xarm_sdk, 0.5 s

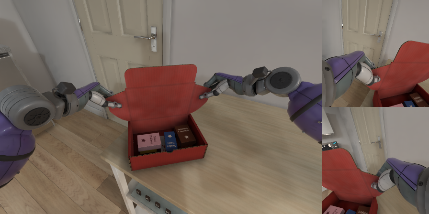R 650 -74 932, -6 74 -67, 95 24 19, 0, tips 15 40 124, 17 52 125, 4 52 124, -13 52 121. L 561 203 932, 39 -63 -67, -91 -36 -19, 0, tips 16 -37 124, 25 -49 125, 4 -50 125, -13 -50 122. Base. Camera 206 12 1196, 80 11 -60, 13 -99 0
right.set_servo_cartesian([650.4, -73.8, 932.1, 164.6, -45.8, 115.6])
right.set_gripper_position(0)
right.move_thumb(14.8, 39.5, 123.5)
right.move_index(16.9, 51.5, 125.0)
right.move_middle(4.5, 52.2, 124.3)
right.move_ring(-12.7, 52.3, 121.4)
left.set_servo_cartesian([561.2, 203.2, 931.6, -164.3, -45.5, -79.9])
left.set_gripper_position(0)
left.move_thumb(16.2, -37.3, 124.3)
left.move_index(25.2, -49.3, 125.5)
left.move_middle(4.4, -50.4, 124.7)
left.move_ring(-12.6, -50.3, 121.8)
base.move(0.0, 0.0, 0.0)

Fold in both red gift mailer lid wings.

right.set_servo_cartesian([653.0, -83.1, 930.8, 164.6, -46.6, 108.6])
right.move_thumb(18.5, 64.6, 112.5)
right.move_index(19.6, 35.0, 118.2)
right.move_middle(4.8, 44.7, 121.1)
right.move_ring(-11.6, 48.4, 119.3)
left.set_servo_cartesian([567.5, 195.4, 931.2, -164.3, -46.7, -75.2])
left.move_thumb(18.4, -66.2, 111.3)
left.move_index(19.0, -32.9, 117.7)
left.move_middle(4.8, -43.1, 121.1)
left.move_ring(-11.8, -46.2, 120.3)
base.move(-0.1, 0.0, 0.0)
